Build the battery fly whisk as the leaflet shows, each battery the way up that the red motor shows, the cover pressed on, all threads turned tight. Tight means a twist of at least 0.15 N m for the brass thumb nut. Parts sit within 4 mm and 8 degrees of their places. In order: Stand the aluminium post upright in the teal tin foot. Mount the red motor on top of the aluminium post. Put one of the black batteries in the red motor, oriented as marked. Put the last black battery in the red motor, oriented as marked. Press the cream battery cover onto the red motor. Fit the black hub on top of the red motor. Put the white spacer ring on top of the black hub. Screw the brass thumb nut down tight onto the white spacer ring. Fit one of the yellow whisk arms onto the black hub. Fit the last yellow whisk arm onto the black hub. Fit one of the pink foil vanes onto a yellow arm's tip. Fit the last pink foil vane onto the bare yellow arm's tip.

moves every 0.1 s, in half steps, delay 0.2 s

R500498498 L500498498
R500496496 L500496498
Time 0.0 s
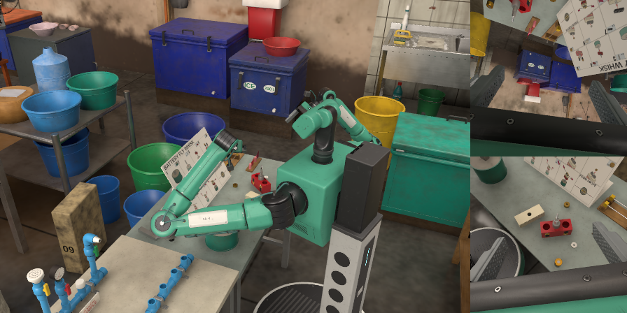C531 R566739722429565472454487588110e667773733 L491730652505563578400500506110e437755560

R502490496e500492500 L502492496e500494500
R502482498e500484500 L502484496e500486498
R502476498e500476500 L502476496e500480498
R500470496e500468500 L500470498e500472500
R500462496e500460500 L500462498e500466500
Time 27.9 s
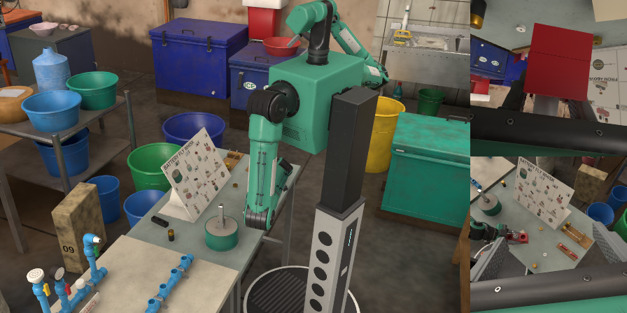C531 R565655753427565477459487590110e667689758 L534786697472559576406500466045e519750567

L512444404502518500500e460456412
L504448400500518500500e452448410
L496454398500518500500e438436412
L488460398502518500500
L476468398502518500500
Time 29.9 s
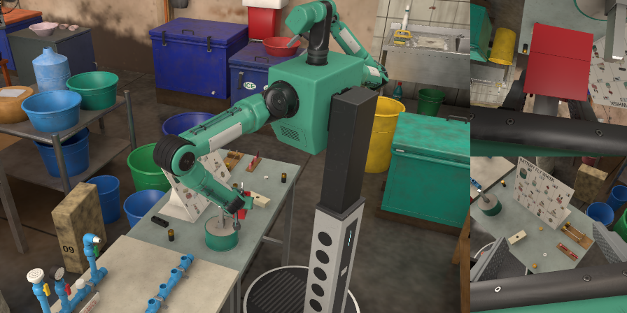C531 R565655753427565477459487590110e667689758 L506763605519559579403500523045e456658519

L492498504
L482498512
L468498520
L454498528
L444498532
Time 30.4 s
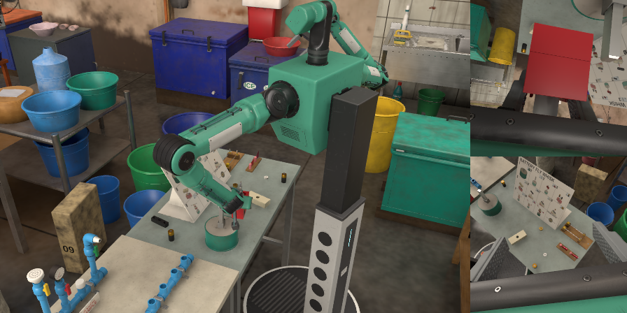C531 R565655753427565477459487590110e667689758 L504763606519559579403500523045e456658519

L440498534
L444498532
L452498528
L470504518
L486508508
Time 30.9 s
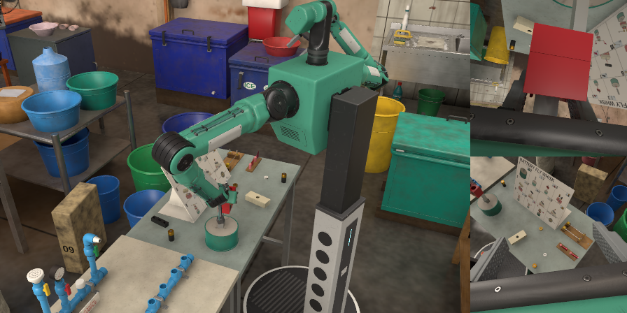C531 R565655753427565477459487590110e667689758 L489763615519559579403500523045e455657520

L496506502500500500500
hold
hold
hold
hold
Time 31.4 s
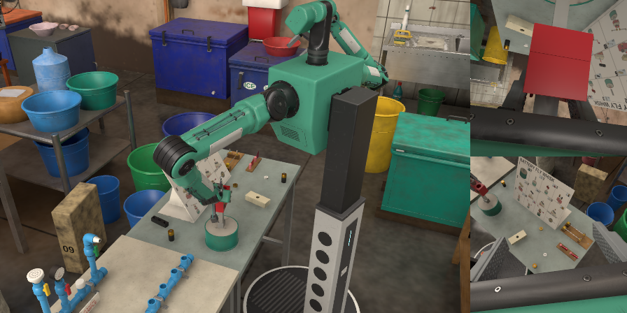C531 R565655753427565477459487590110e667689758 L485764618518559579403500523045e456660519

hold
L504496498
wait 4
L502500498
L502504498
L502508498
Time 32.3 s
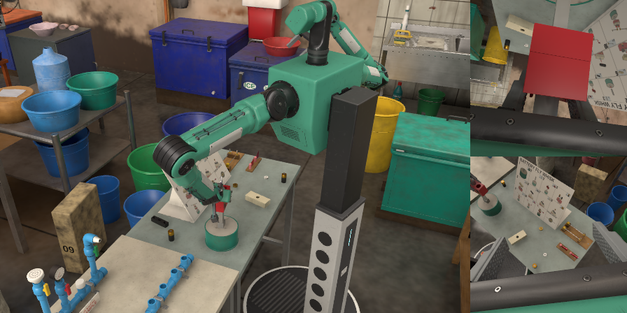C531 R565655753427565477459487590110e667689758 L485764618518559579403500523045e456659519

L500508500
L500510500
L502510498
L502510498
L502508498
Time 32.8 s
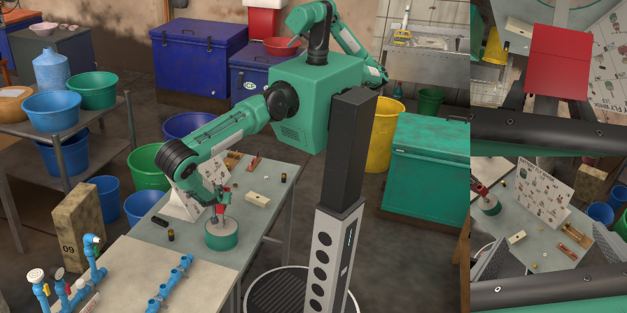C531 R565655753427565477459487590110e667689758 L485767618518559579403500523045e457662519

L502510498
L502510498
L502510498
L502508498
L502508500
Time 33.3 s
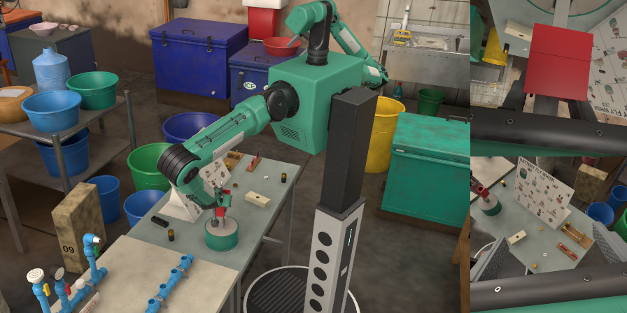C531 R565655753427565477459487590110e667689758 L485770618518559579403500523045e458666518

L502510500
L502510498
L502498498
hold
hold
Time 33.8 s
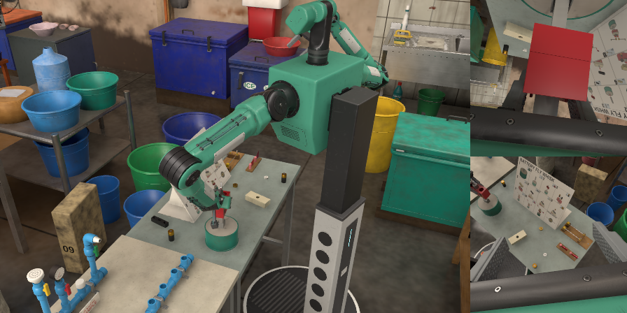C531 R565655753427565477459487590110e667689758 L485772618518559579403500523045e459668517

hold
hold
hold
L502498498500500500514
hold
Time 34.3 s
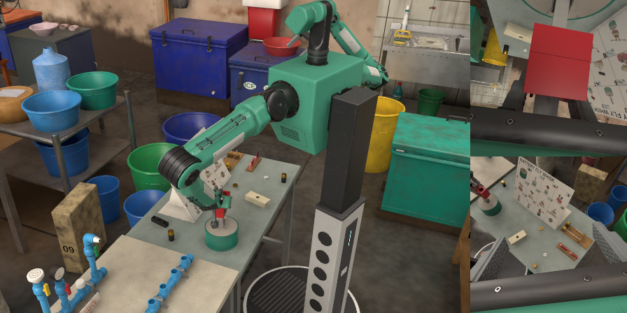C531 R565655753427565477459487590110e667689758 L485772618518559579403500523045e459668518

hold
hold
hold
hold
L500492490
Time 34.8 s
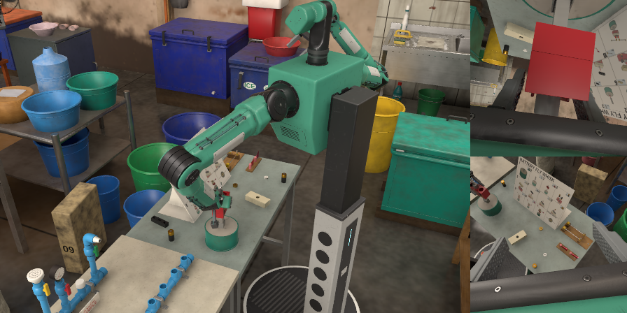C531 R565655753427565477459487590110e667689758 L485771618518559579403500523059e459667518

L498482482
L496468470
L492456460
L490446450
L486440450
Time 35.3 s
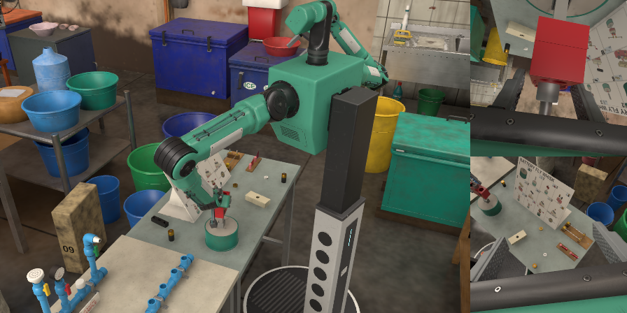C531 R565655753427565477459487590110e667689758 L484767613518559579403500523059e456661519

L470434462500494500500
L450430480498490500500
L426436500496484500500
L408450514496480502500
L396470522496480502500
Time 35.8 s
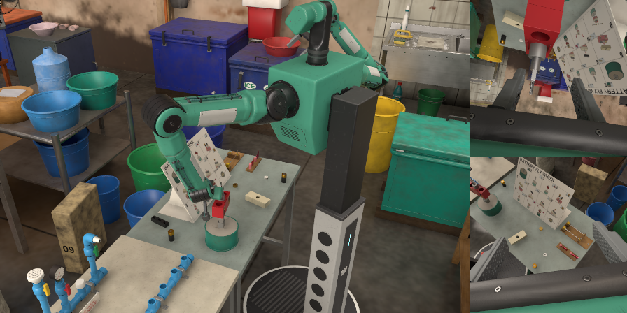C531 R565655753427565477459487590110e667689758 L475750604514560578402501518059e448633531

L392490522494480500500
L396520518494478500500
L406548516494476500492
L424576512494476500500
L442594508494476500500
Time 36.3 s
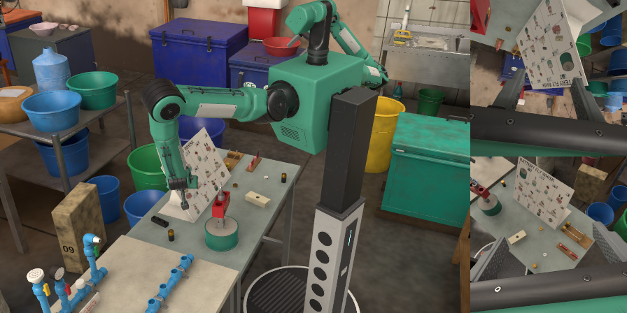C531 R565655753427565477459487590110e667689758 L447748610499565576400501498059e448624535

L460604504494478500500
L474606500494478500500
L484594500494482500500
L490580502496486500500
L492572504496488500500e570624470
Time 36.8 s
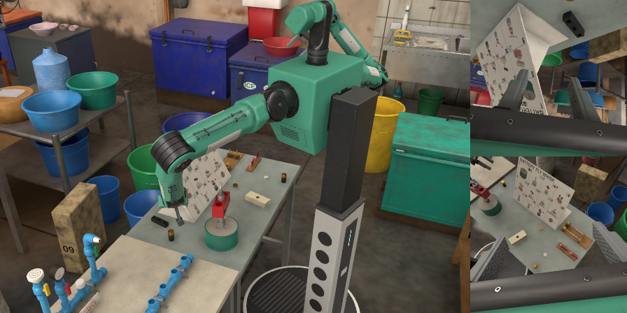C531 R565655752427565477459487590110e667689758 L434773612484569571403501478051e454657521

L492572500496488500500e606644466
L492576490496486500500e608638480
L492572492496486500500e580610502
L492558498496490500500e548578514
L494538500498494500500
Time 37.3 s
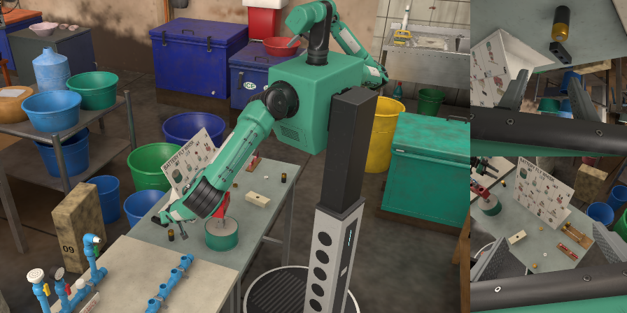C531 R565655753427565477459487590110e667689758 L432794612477571567406501467051e475691513

L496516500500496500500
L500502498
hold
hold
L500508500
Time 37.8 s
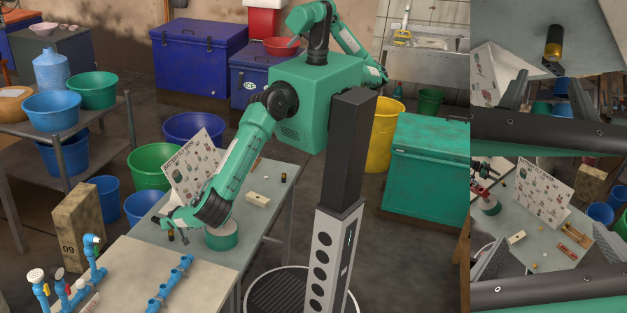C531 R564655753427565477459487590110e667689758 L431801613474572565407500462051e482702515

L498518502
L494528504
L494536506
L494536510
L496530512
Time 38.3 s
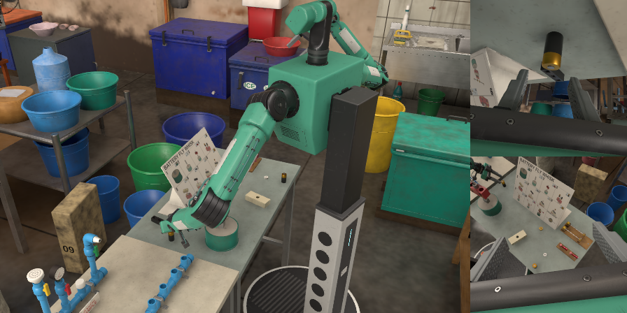C531 R565655753427565477459487590110e667689758 L430805613474572565407500463051e480703518

L498522508
L498514502e514522508
L500506502e514516504
Le506506502
hold
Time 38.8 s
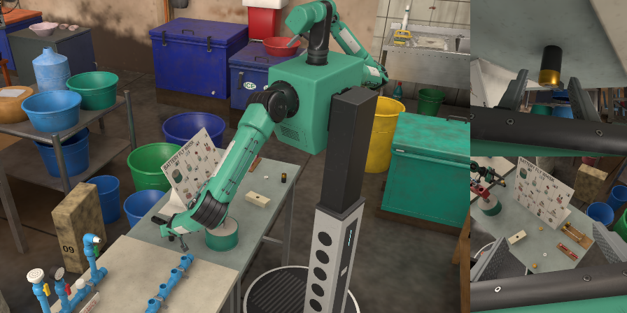C531 R565655753427565477459487590110e667689758 L429812616474572565407501463051e478709522

L500500498498500502460
L500500498500500502460
L502498498500500500460
L502498498500500500475
hold
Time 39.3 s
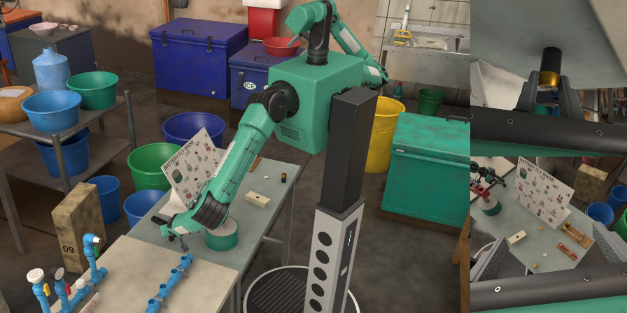C531 R565655753427565477459487590110e667689758 L429812616474572565407500463025e479709523

hold
R490498494494498506500 L500486500
R474496488486498512494 L500474500
R456494480474496522500 L502454500502498498500
R440490474464496530500 L506436506504498494500
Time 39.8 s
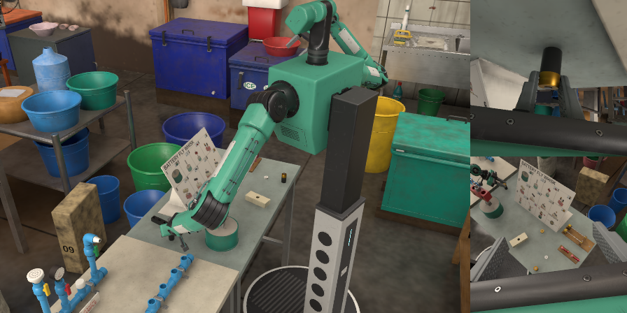C531 R563655752426562474459488590110e666690758 L429811616474572564407500463025e479709522

R432484474456496534500 L512420522510494486500
R430478476452496536494 L520414540516490474500
R430476480448498536500 L526414556522486464500
R432474484446500534500 L530412564524484456500
R434474490444502532500 L532412566522484452500
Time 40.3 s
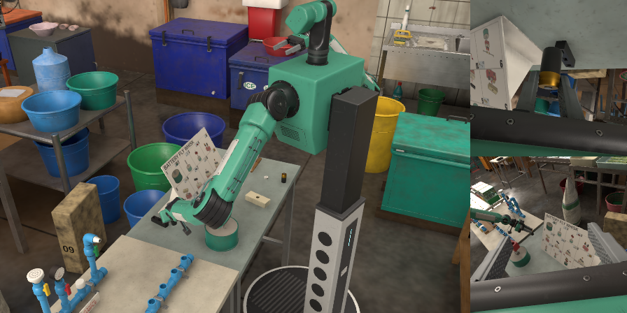C531 R546652746415525455455510589098e658703756 L432792622480570569411516457025e481703517

R436476494442504530493 L534412566520486448500
R438480500440504526500 L534412566518488446500
R438484506440504524500 L534410566514488446500
R436492512438506520500 L534410566510490444500
R434500514434508516492 L534412564506490442500
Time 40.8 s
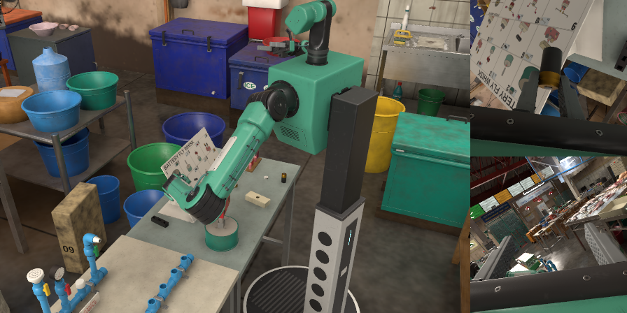C531 R527646745413476456450542576091e640723749 L440769640500562579436561452025e476700518

R432512514432508512500 L534412564504492440500
R430524512432510510500 L534414562500494440500
R428536506434510504500 L532416560496494442500
R428542498438506500492 L532420556494494446500
R432552490440506496500e512426594 L532422554492496448500
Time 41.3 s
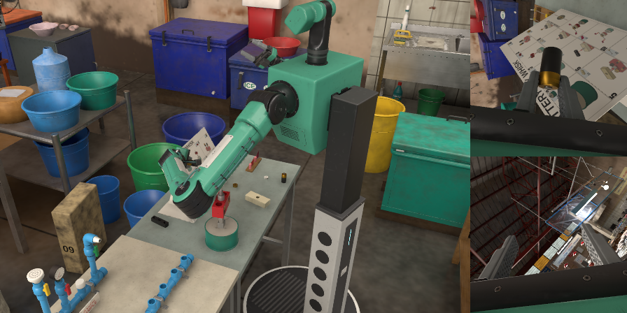C531 R508649749416446487447573543083e625736738 L449746657525553581482585450025e466700525

R432566484440506490500e484440578 L530424554488498448500
R430580476444506482500e454476536 L524436544488500456500
R432580462448504480494e436504504 L516454528492500468500
R438578448454504480500e434518488 L510474512496500482500
R448576440458504478500
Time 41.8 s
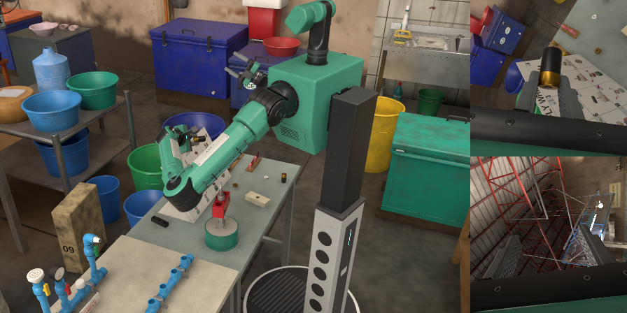C531 R488666745413455520454589500069e621727751 L456728671544546577520579441025e457704538

R456574434462502476500
R460576430464500476495
R466574424468500476500
R474572420472500474500
R482570414476498472500
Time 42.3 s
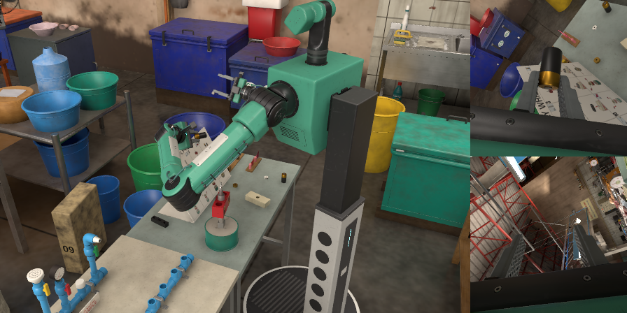C531 R475685730408481533470591470064e604734744 L456726672547544576524577441025e456705540

R488566412478498472495e454520452
R496564410480498470500e456520450
R502562408482498470500e460520444
R510560404484498470500
R516556404488496470491
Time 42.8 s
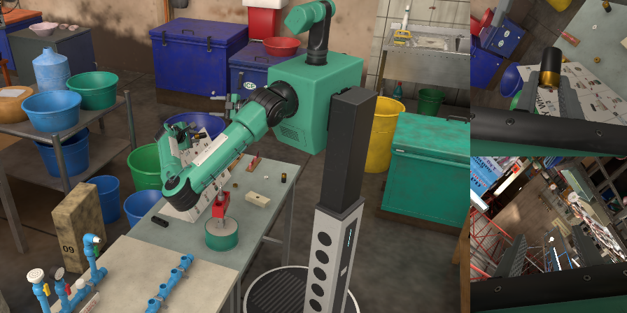C531 R469706705407515534496586449059e592741730 L456726672547544576524577441025e456705540

R522552408490496470500
R528548414494496470500
R526536432496496476500
R520524454498498484500
R514512476
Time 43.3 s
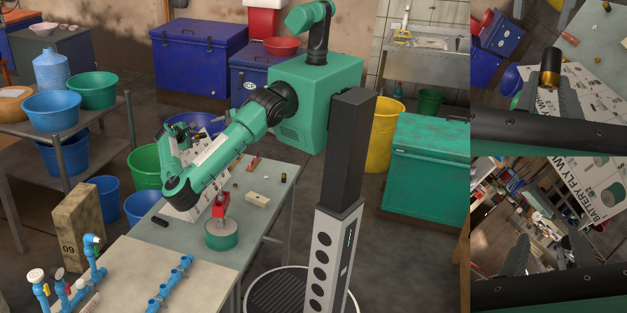C531 R474721680414543529520578441050e584746713 L456726672547544576524577441025e456705540

hold
R504498500500500498500
hold
R502498500
hold
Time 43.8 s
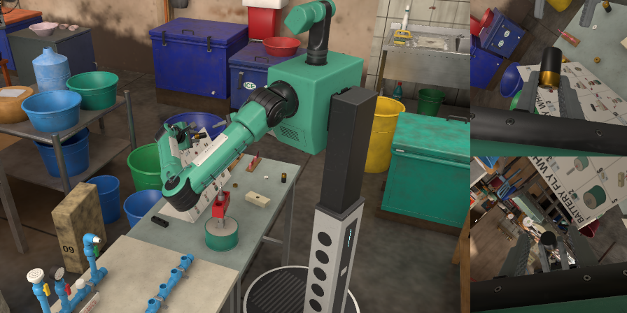C531 R476723676417548528524577441050e583747708 L456726672547544576524577441025e456705540

hold
hold
R506496500 L504498502
hold
R506498500
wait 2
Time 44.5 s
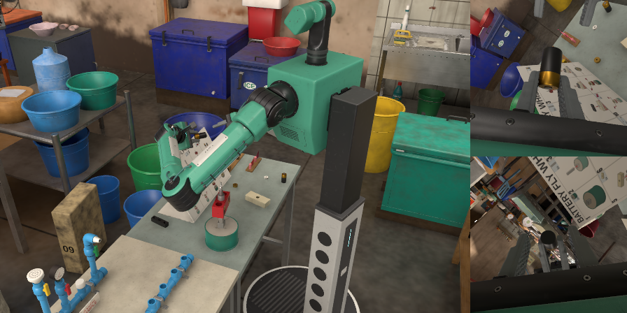C531 R476723676417548528524577441050e583747708 L456726672547544576524577441025e456705541

R494500502
R482500502
R468502502
R460504500498500500500
R458506498
R464506496
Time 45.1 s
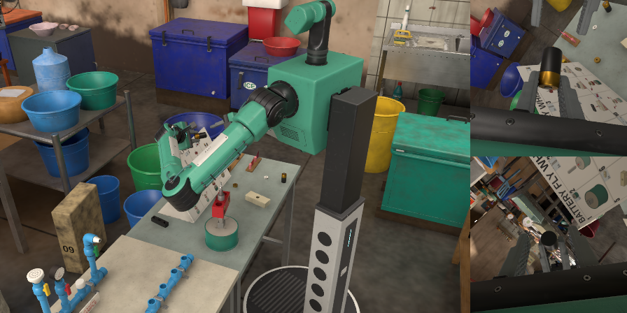C531 R472723676417548528524577441050e580747707 L456726672547544576524577441025e456705541

R476504496
R486502498e484494504
hold
R500498500
hold
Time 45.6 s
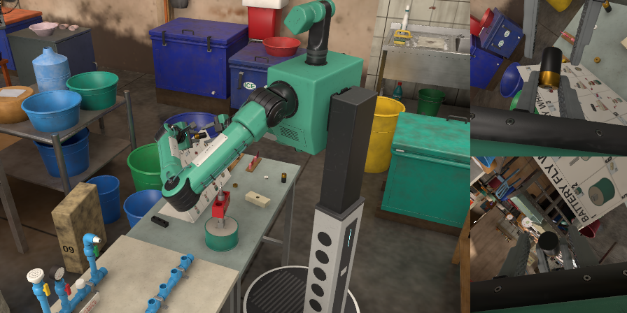C531 R463725676417548528524576440050e575745706 L456726672547544576524577441025e456705541

R504498500500500500460
R504498500500500500460
R504498500500500500460
hold
hold
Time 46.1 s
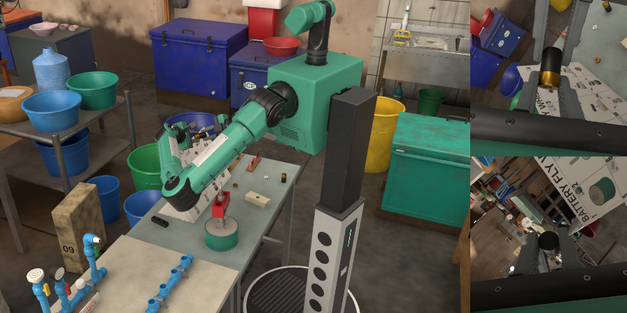C531 R462725676417548528524576440025e574745706 L456726672547544576524577441025e456705541

hold
L504498500500500500517
hold
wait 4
L496494494
L486492486
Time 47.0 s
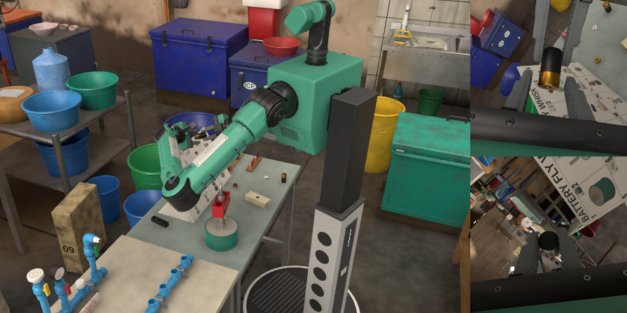C531 R462725676417548528525576440025e574745706 L456726672547544576524577441042e456705541

L472490474
L462488462500500502500
L450492446498498506500
R504498498502498500500 L446502436498500510500
R506500492508490498500 L446514426498500514500
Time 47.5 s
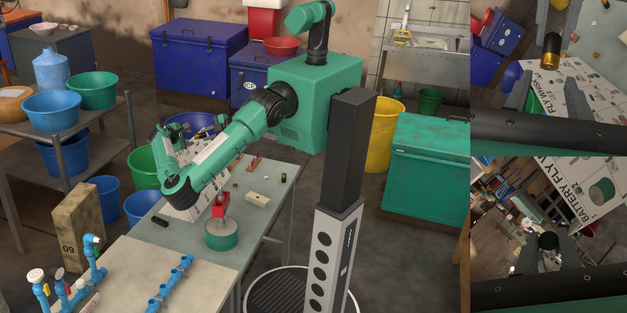C531 R462725676417548528525576440025e574745706 L449724665546545576524577441042e456701537

R510506486514480496500 L446522420498500518500e518462456
R516512476526464492500 L446526416498502520500
R520516464538448488500 L446528416498502520500
R522518456546438488500 L446528416496502520500
R524522454548436490500 L446530416496502520508
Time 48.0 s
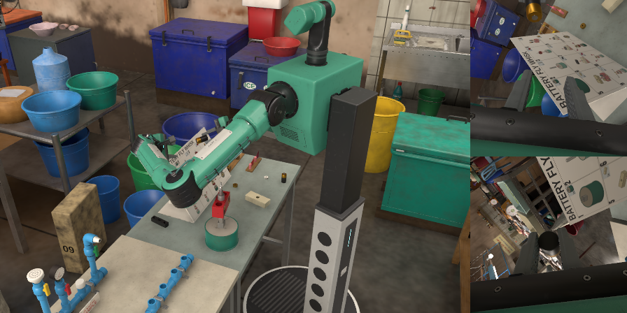C531 R464727671415549518539583459025e574743712 L433729644540552576512579439042e459690525

R526522452550434494500 L446530414496502518500
R526522452550432496500 L446528414496502518500e520494482
R528524452550430500500 L446528414494504520500e518502486
R528524452548430502500 L446528414494504518500
R528522452548430506500 L446528414494504518500
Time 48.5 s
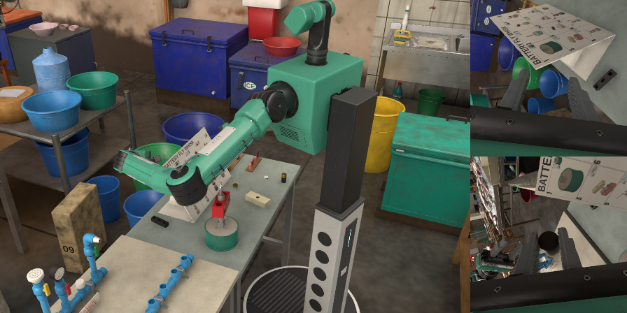C531 R470734659416554491550582527025e570731733 L417737621531561573497578437050e464682518

R528522454548430510500 L446526416494504518500
R530524454546430512500 L450526420494504516500
R532522454546428514500 L456522428494502514500
R532522454544428518500 L468516444494502512500
R532522454542428520500 L480510464496502508500
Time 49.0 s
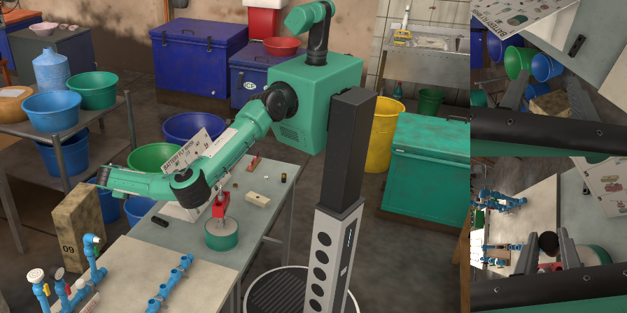C531 R477741647427559465509559580025e559712748 L402745599524568569483573434050e467683516

R532522454540426524500 L492504484
R532524456540426526500
R532524458536430526500
R530520462530436524500 L504496500
R524514472522450520500
